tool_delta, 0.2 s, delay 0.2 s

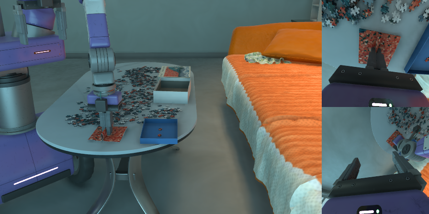R -307 137 891, 0 100 0, 74 0 67, 94. L -174 439 965, 0 100 0, 99 0 -14, 4. Camera 453, 0 35 94, 100 1 0

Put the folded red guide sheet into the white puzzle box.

R500500500 L502501464500500500498
